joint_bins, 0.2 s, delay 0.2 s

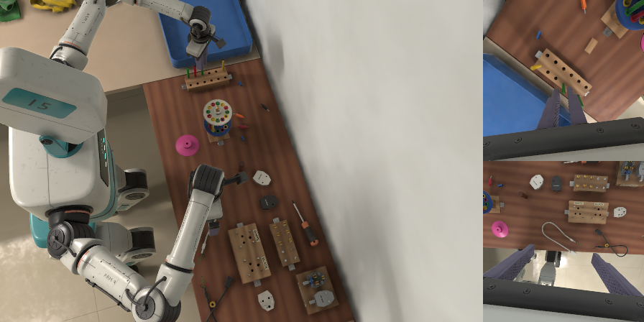R joints 119 45 -92 104 -65 102 -119, 410 -200 311, 0 0 -100, 0 -100 0, 128. L joints 111 62 -123 89 -80 76 -13, 480 408 105, 0 0 -100, -59 -80 0, 17. Torso joints 292. Base. Camera 366 -513 1514, 12 34 -93, 98 -19 6

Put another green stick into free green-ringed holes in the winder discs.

128 128 128 128 128 128 128 255 127 127 128 126 129 128 127 0 128 128 128 128
